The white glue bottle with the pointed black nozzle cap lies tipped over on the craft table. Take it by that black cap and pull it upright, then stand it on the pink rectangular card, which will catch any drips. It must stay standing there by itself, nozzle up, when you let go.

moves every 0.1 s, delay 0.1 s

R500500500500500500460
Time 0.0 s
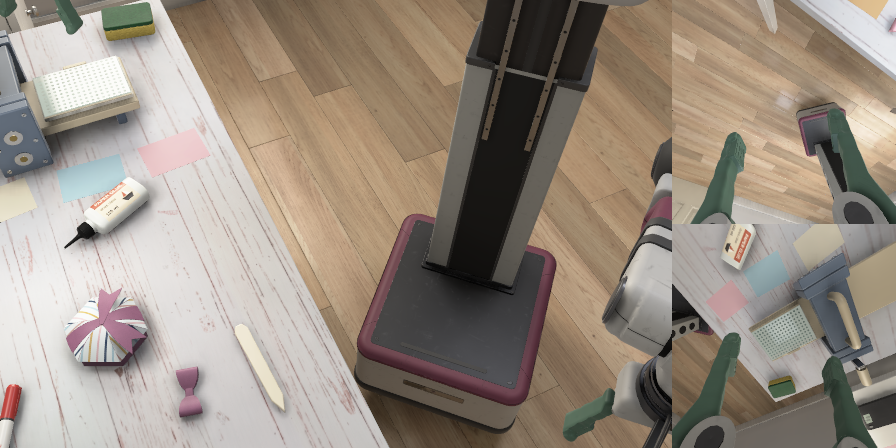C553 R390670472500600500406500534100e450607490 L576683317500600500406500534100e594639374

R502501493499501501460
R505504481498502502460
R508507468497504502500
R510511456495505503460
R512513449494506504460
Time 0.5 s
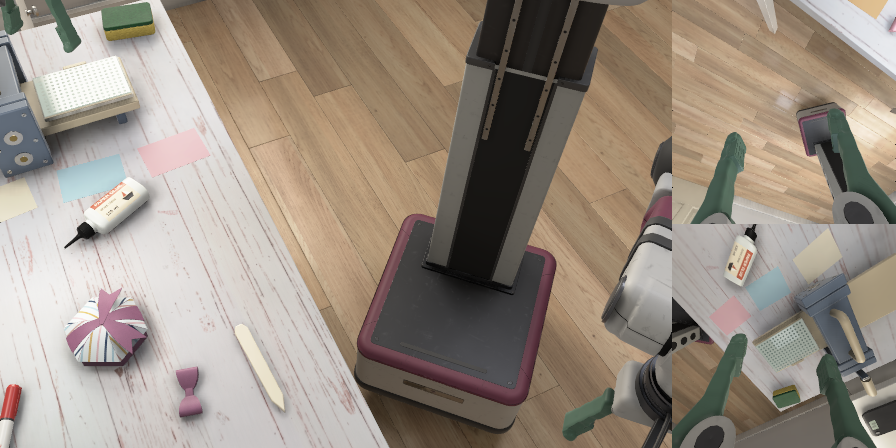C553 R393673462497600497408499538082e450607491 L576683317500600500406500534100e594639374

R512515447493506504500
R512517448493506504500
R512520450493506504500
R511525452493506504500
R510530454493506503500
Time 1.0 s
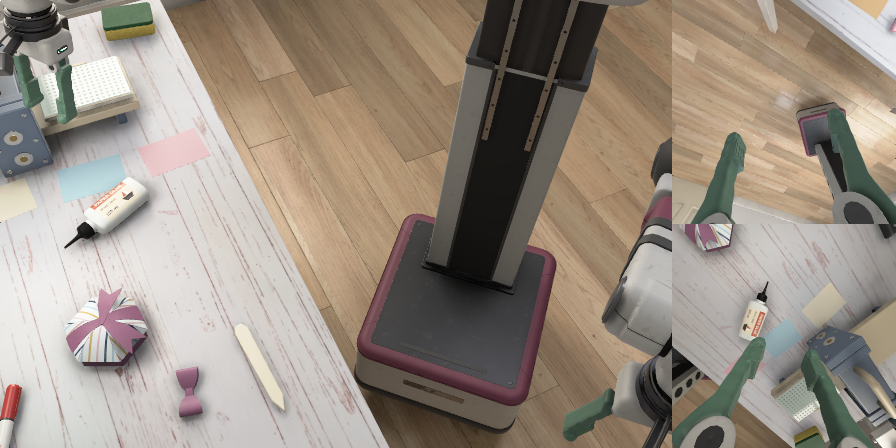C553 R399682434489598485413497549046e452622485 L576683317500600500406500534100e594639374

R509535459493506503500
R508541466493506504500
R506543476494505504500
R504541486494505503500
R502534493495504502500
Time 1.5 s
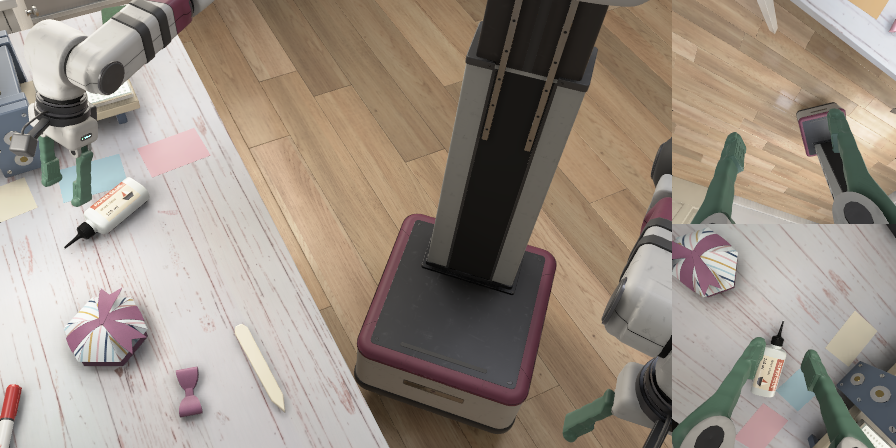C553 R404703415481595475419499558046e460643470 L576683317500600500406500534100e594639374

R500525498497502502500
R499514501498501502500
R500506501
R500502501
hold
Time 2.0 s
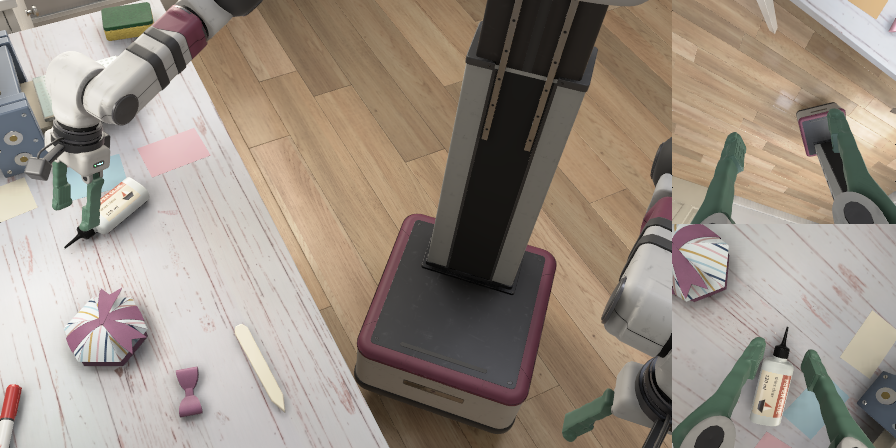C553 R404713413478593472421500561046e465648466 L576683317500600500406500534100e594639374

hold
R500500501
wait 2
R500501500
R500508501
R500517501
R500523500
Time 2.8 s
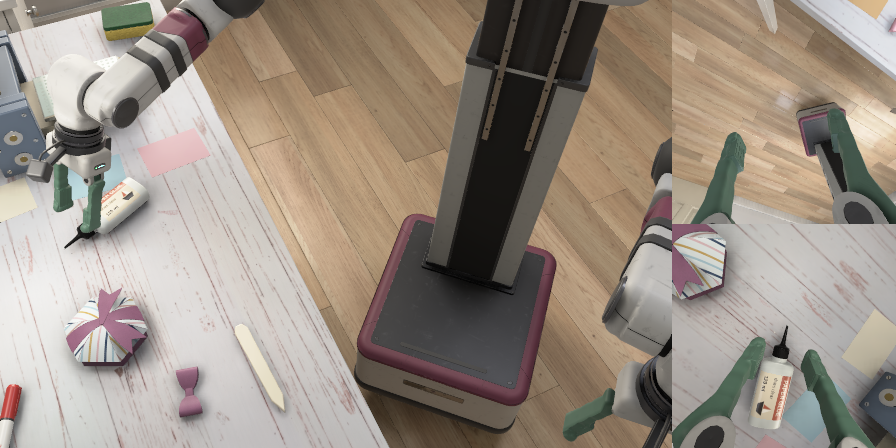C553 R404715414478593472421500561046e465649465 L576683317500600500406500534100e594639374

R500524500500500500475
R500520500
R501514500500500500500
R501507501
hold
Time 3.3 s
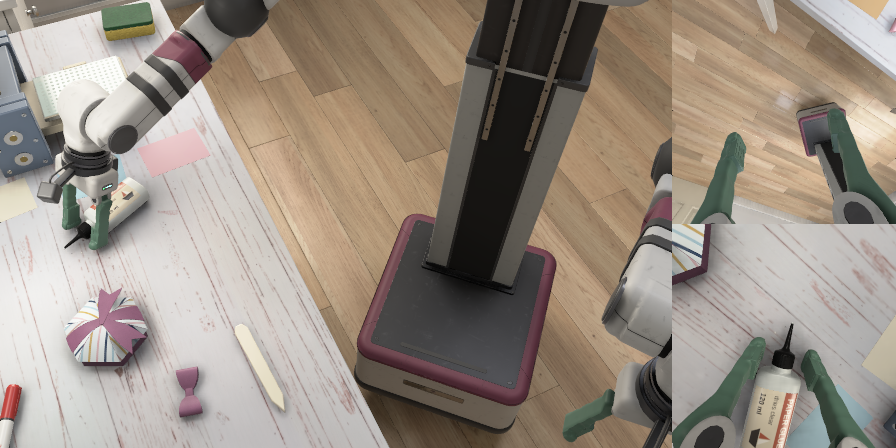C553 R404726414478593471420500561046e467649455 L576683317500600500406500534100e594639374

hold
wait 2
R500500500
hold
hold
R500492501499500501500
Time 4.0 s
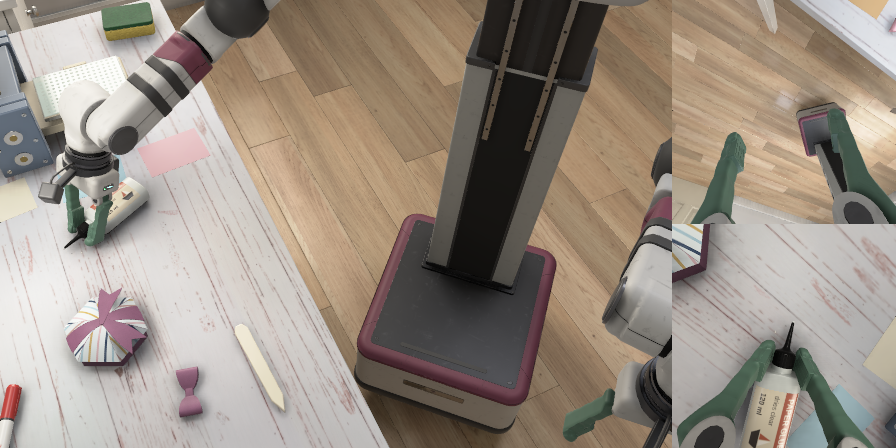C553 R404726414478593471420500561024e467649455 L576683317500600500406500534100e594639374

R501484502497500502500
R504476506495500503500
R507471510495500504500
R510470513494500505500
R512471515493500505500
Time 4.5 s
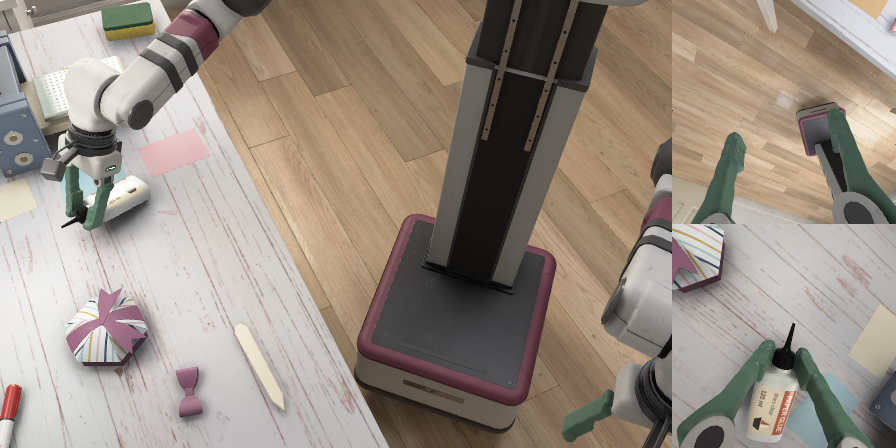C553 R405717416474591467421500561024e467651472 L576683317500600500406500534100e594639374

R514474518493499504500
R516477521493499504500
R517482523493500505500
R518487524494500505500
R517492522494500504500
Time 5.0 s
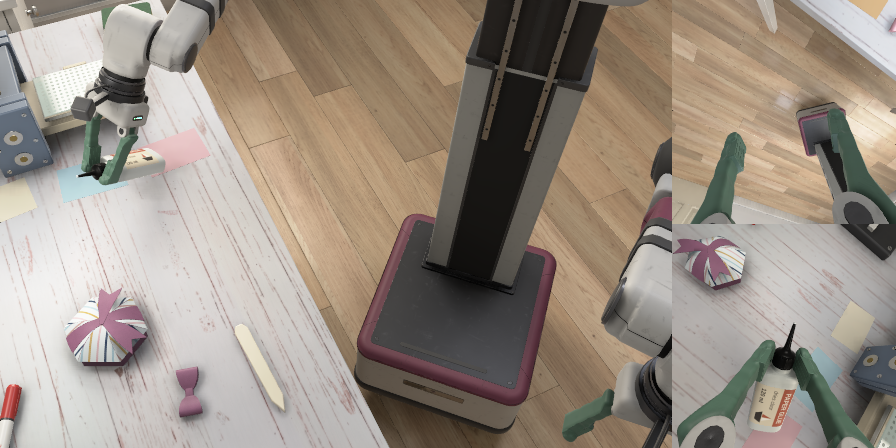C553 R414703427466583456421500561024e470644499 L576683317500600500406500534100e594639374

R515496519495499503500
R512499515497499502500
R508500510498500502500
R504500506498500501500
R502500503
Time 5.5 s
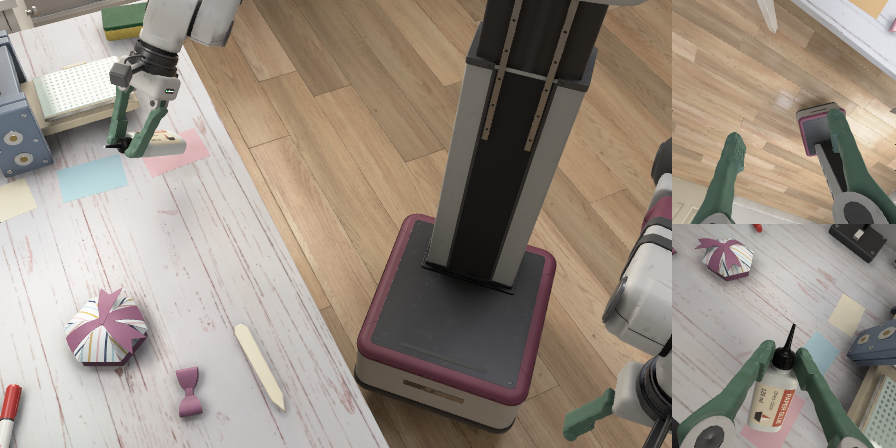C553 R421701436461577450421500561024e476640512 L576683317500600500406500534100e594639374

hold
hold
R494500492501500499500
R487501483502500499500
R483503477503500498500
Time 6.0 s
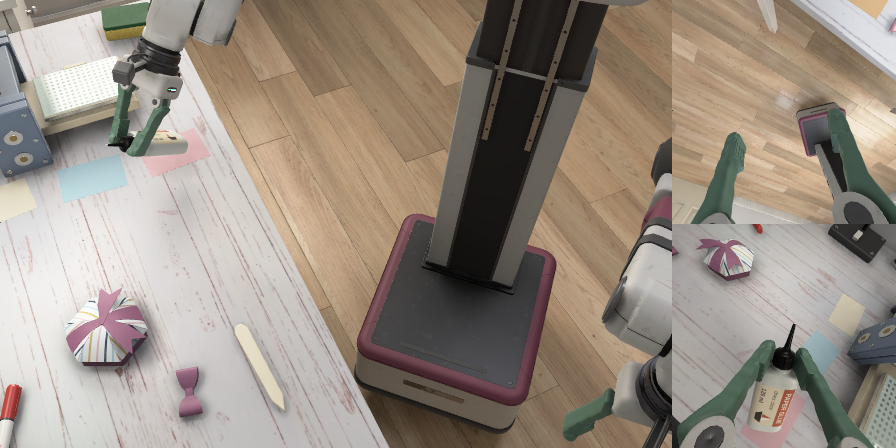C553 R420701436462577449420501560024e476640512 L576683317500600500406500534100e594639374

R482505475504500497500
R482508476504500497500
R483512478505500497500
R485518481506501496500
R488522483506501495500
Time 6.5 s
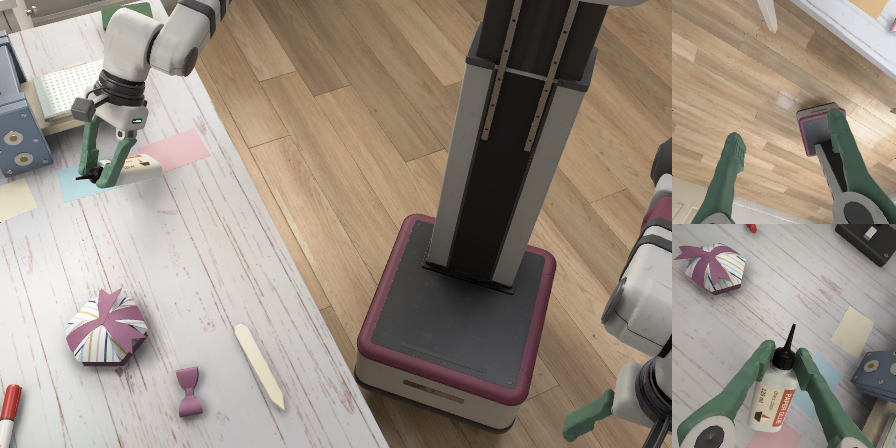C553 R411705423466582454420500560024e470647494 L576683317500600500406500534100e594639374

R490525485507500495500
R490527487508500495500
R492526490508500494500
R495524493507500495500
R497520496506501497500
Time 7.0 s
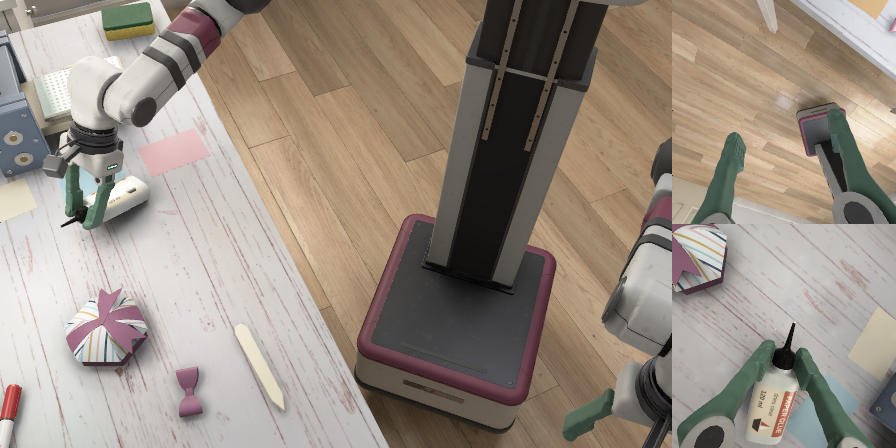C553 R405719415475590465420501560024e467651468 L576683317500600500406500534100e594639374

R499515499504501498500
R500507501502500499500
hold
hold
hold
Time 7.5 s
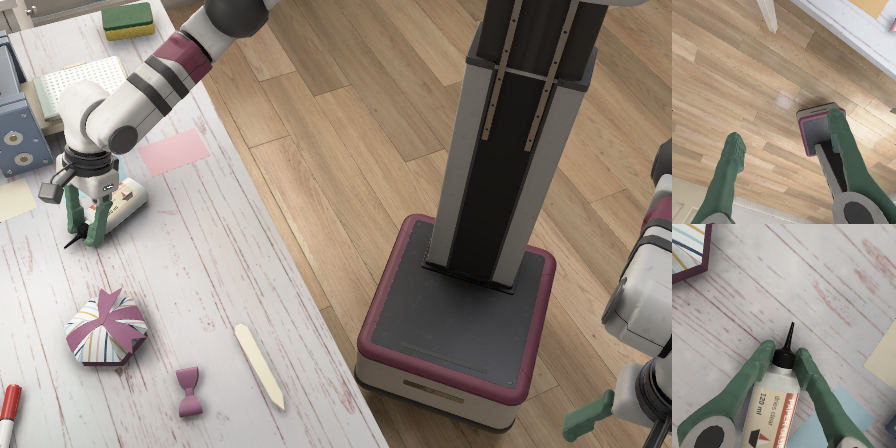C553 R404726414478593471420500560024e467649455 L576683317500600500406500534100e594639374

R500500500
hold
R500500500500500500522
hold
hold
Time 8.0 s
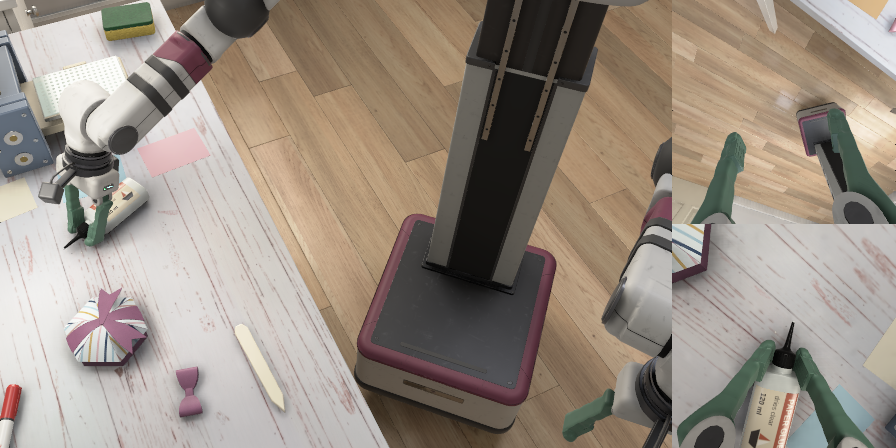C553 R404726414478593471420500560024e467649455 L576683317500600500406500534100e594639374

hold
hold
hold
hold
hold
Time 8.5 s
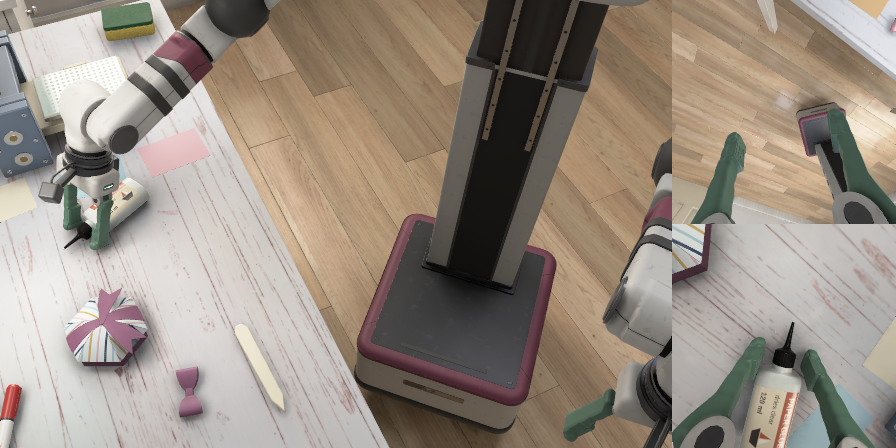C553 R404726414478593471420500560045e467649455 L576683317500600500406500534100e594639374

R499495500
R499487500
R500479500
R501474500
R501475500
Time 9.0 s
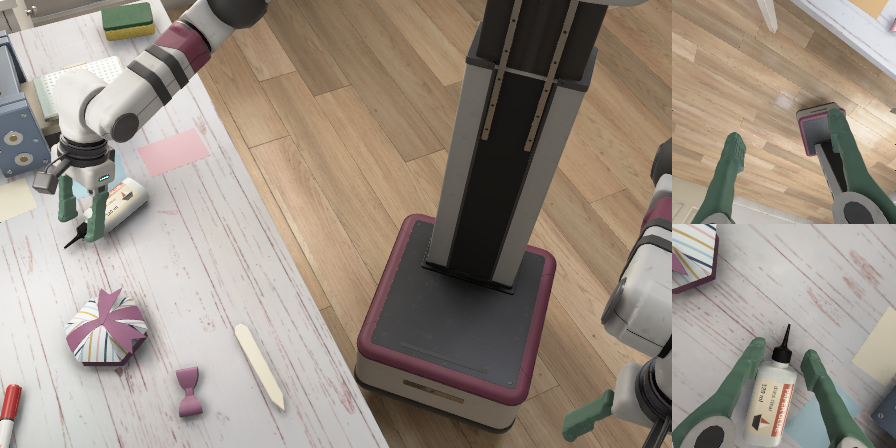C553 R404719414478593471420500560046e466650460 L576683317500600500406500534100e594639374

R500482500
R500490500
R500495500
R500498500
R500499500
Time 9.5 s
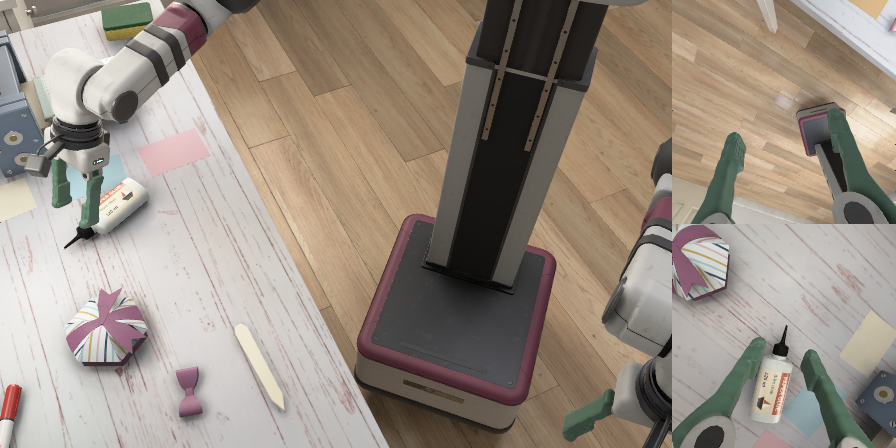C553 R404712414478593471420500560046e464648467 L576683317500600500406500534100e594639374

hold
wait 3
R500510498
R499520497
R500525497
R500527498501500500476
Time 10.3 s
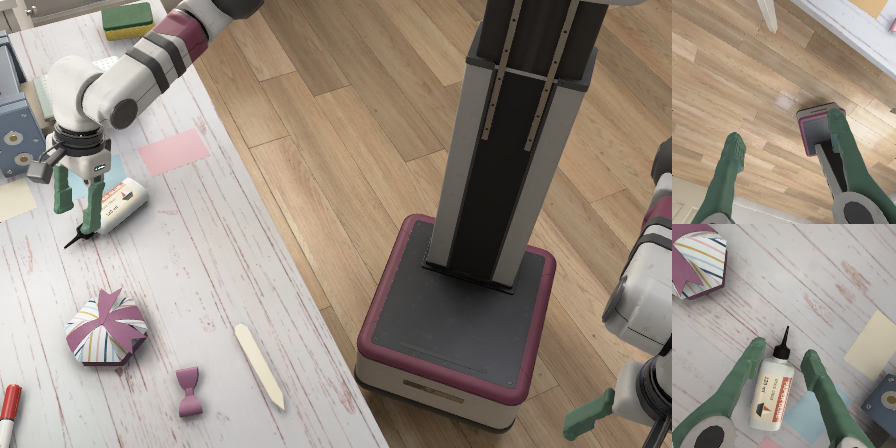C553 R404716413479593471420500560046e465649463 L576683317500600500406500534100e594639374

R500523500
R500516500
R500508501
hold
hold
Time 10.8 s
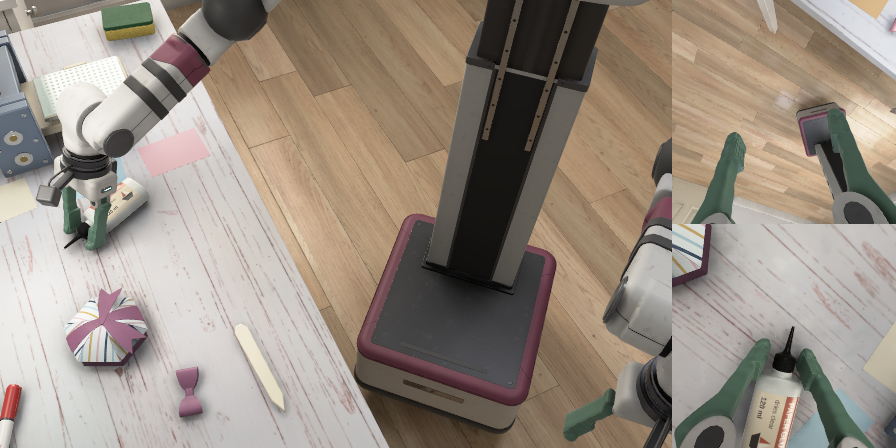C553 R404726413478593471420500560031e466648451 L577683317500600500406500534100e594639374

R499502500
hold
hold
R499494501498500501500
R500485503497500502500
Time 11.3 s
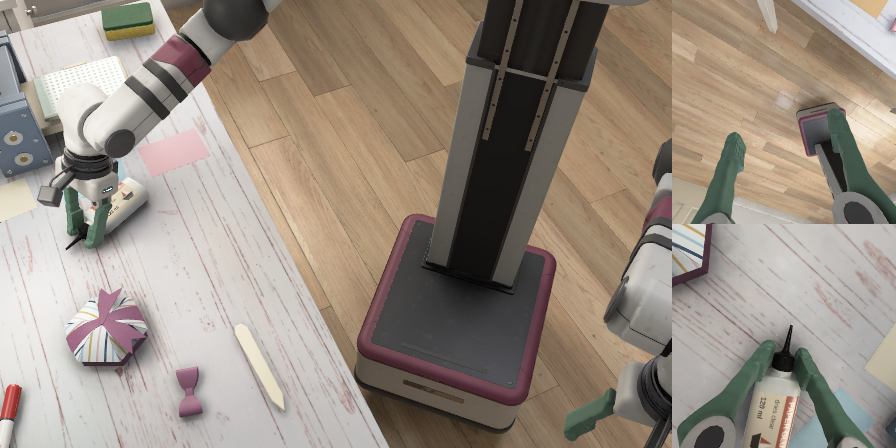C553 R404726413478593471420500560023e467648451 L576683317500600500406500534100e594639374

R503476507496500503500
R507470510494500504500
R510469513494500505500
R512470515494500505500
R514474518493500505500
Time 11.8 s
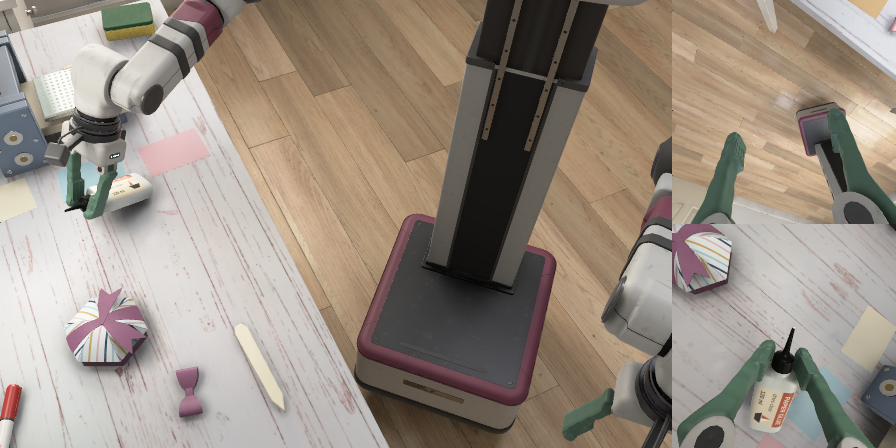C553 R407712418471589464421499561023e468651476 L576683317500600500406500534100e594639374

R516478521493500504500
R518482523493499504500
R519486524493499505500
R518492523494500504500
R515496520495500503500
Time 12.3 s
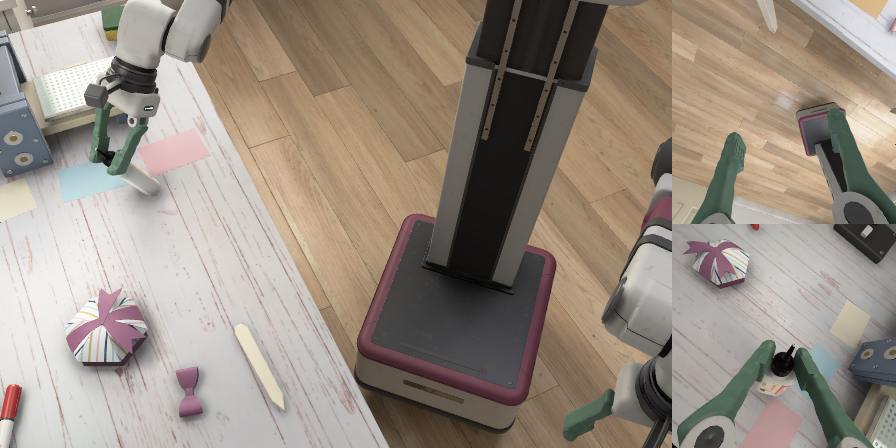C553 R416702430464580453420500561023e471643502 L576683317500600500406500534100e594639374

R511499515496500502500
R508501510498500501500
R504502506499500501500
R501503503
hold
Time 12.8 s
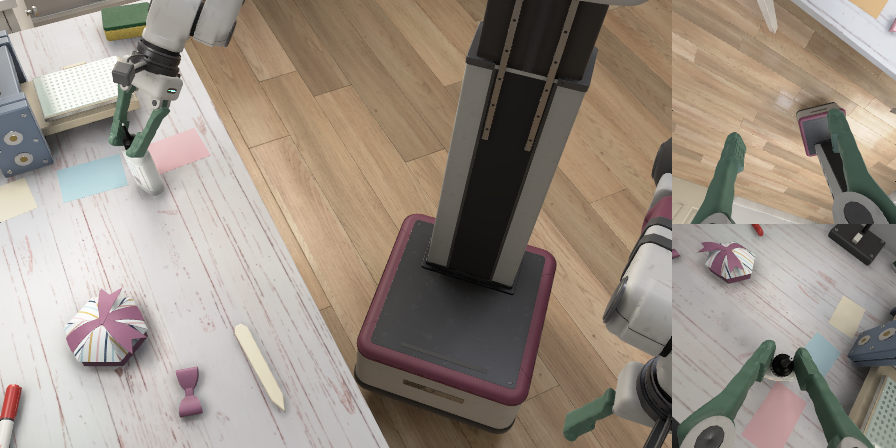C553 R421701436461576448420500560023e476640512 L576683317500600500406500534100e594639374

hold
hold
R499497504500503500496
R501492508500507501500
R503487512499510502500
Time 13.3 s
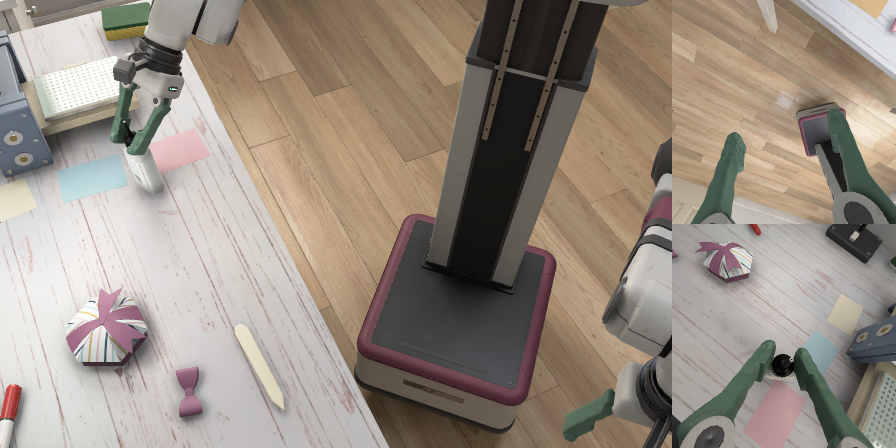C553 R421700437459576450422500563023e477639513 L576683317500600500406500534100e594639374

R505485518498512502500
R507486522498514503500
R508489525498516503500
R508495525497516503500
R508501524497515503500
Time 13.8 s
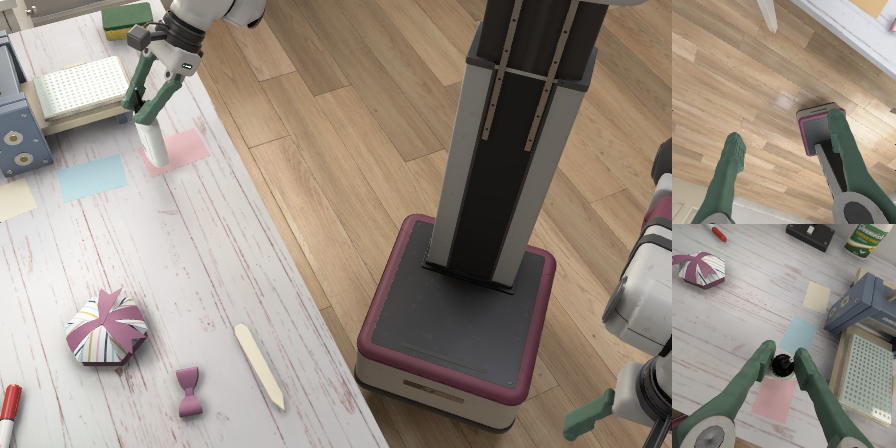C553 R425693448444573460441499581022e481634521 L576683317500600500406500534100e594639374

R506506520498514502500
R505509515499512501500
R504511510499509501500
R503512508500505501500
R501512505500502500500
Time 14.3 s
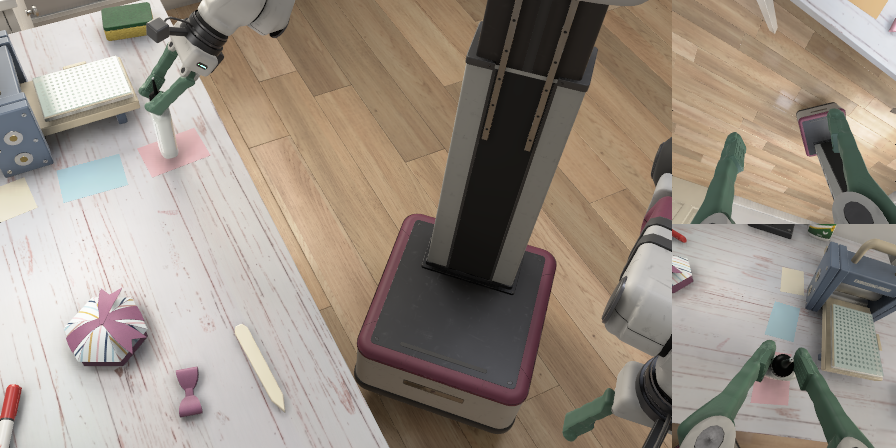C553 R428697457434570471460500592022e493641523 L576683317500600500406500534100e594639374

R501511502500501500500
hold
hold
R500502501
hold
R499503501500500499514
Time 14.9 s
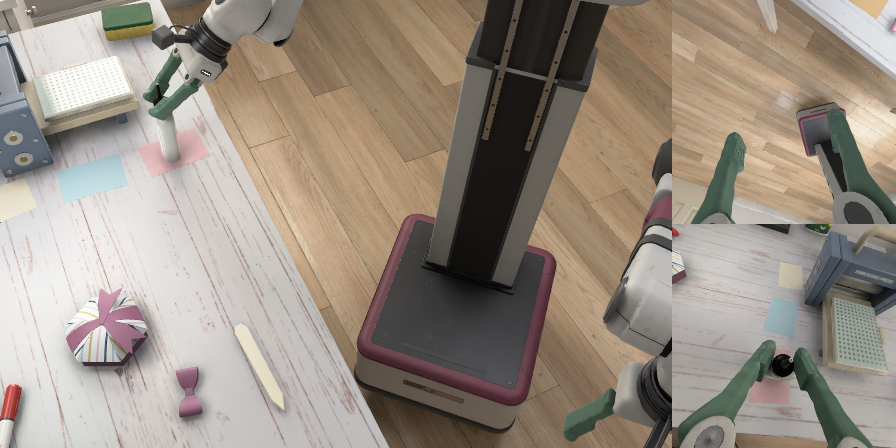C553 R428700458433569472461500592022e496644522 L576683317500600500406500534100e594639374

hold
hold
hold
hold
hold
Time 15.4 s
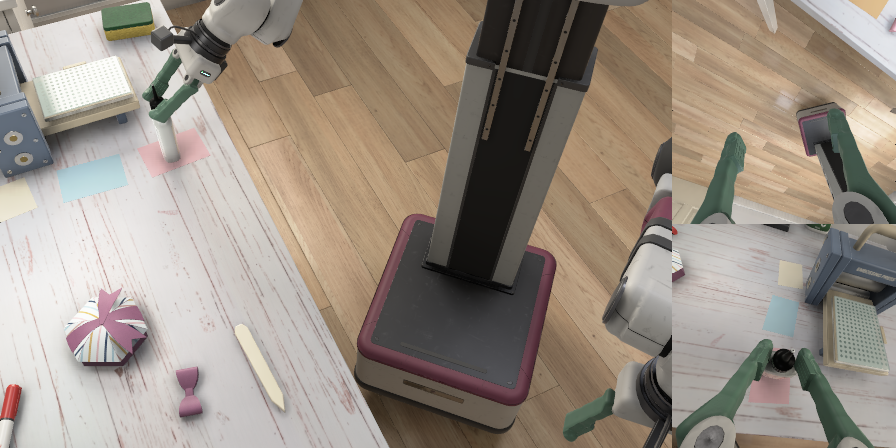C553 R428701458434570472461500592033e496644522 L576683317500600500406500534100e594639374

R501497500500500500528
R504491501
R507484503
R510474505
R513466506
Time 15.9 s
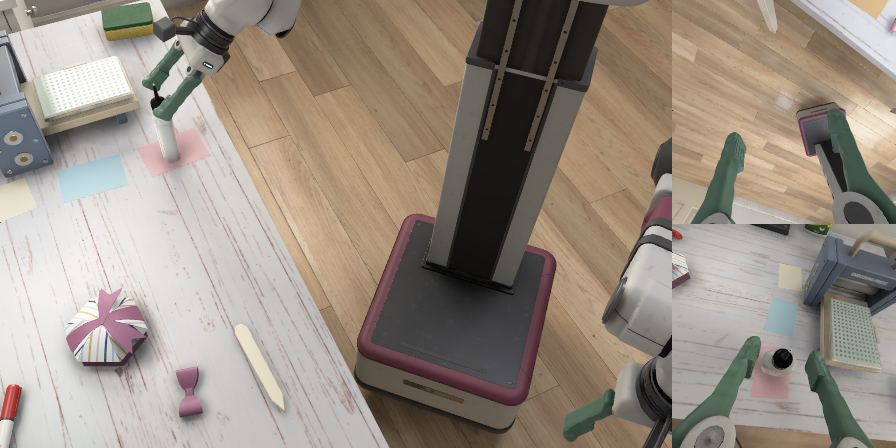C553 R430696459434570472461500592061e495642524 L576683317500600500406500534100e594639374

R514466506
R512470505
R509477504
R507484502
R504492501
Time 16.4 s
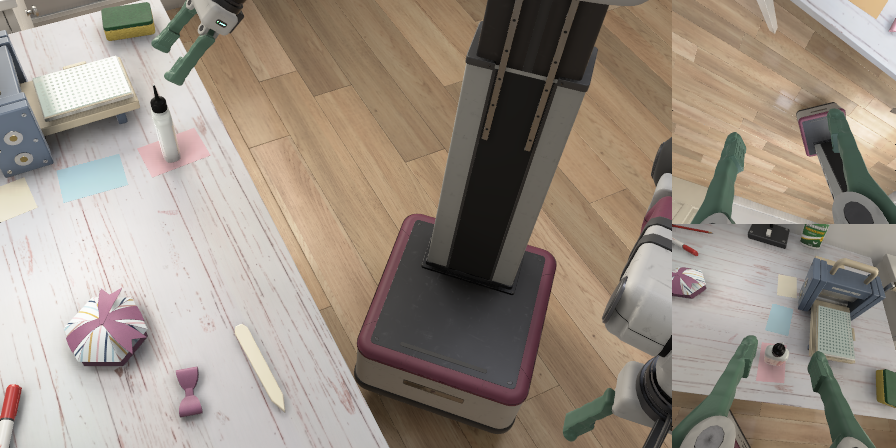C553 R437680462434570472461500592064e489623532 L576683317500600500406500534100e594639374

hold
hold
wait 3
R500499500
hold
R500500500
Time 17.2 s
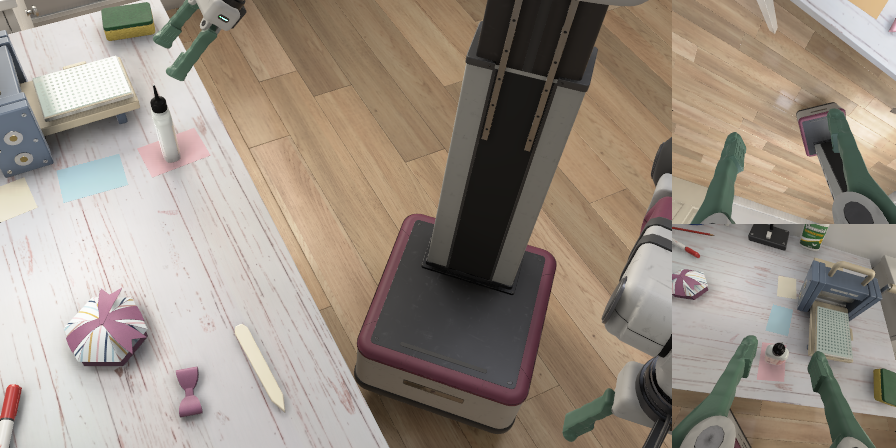C553 R437679462434570472461500592064e488620533 L576683317500600500406500534100e594639374

hold
hold
hold
hold
hold
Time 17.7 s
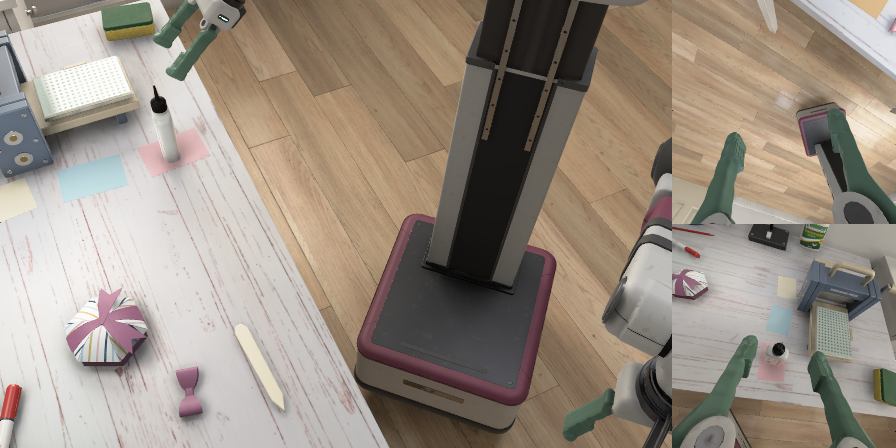C553 R437679462434570472461500592064e488620533 L576683317500600500406500534100e594639374

hold
hold
hold
hold
hold
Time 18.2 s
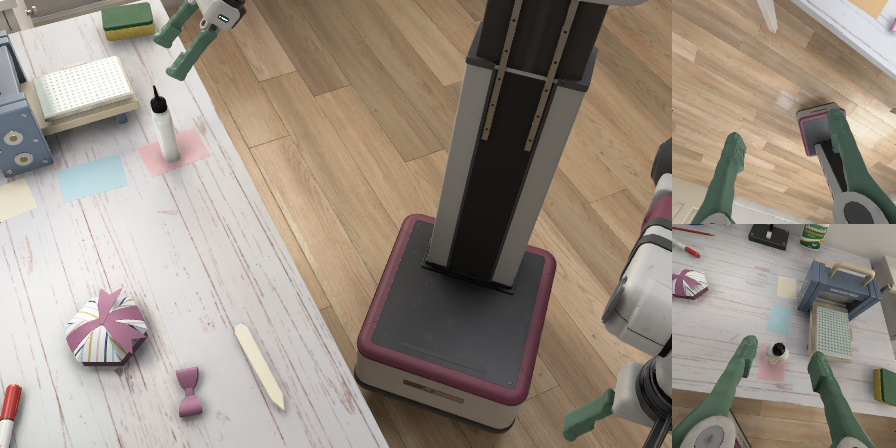C553 R437679462434570472461500592064e488620533 L576683317500600500406500534100e594639374

done
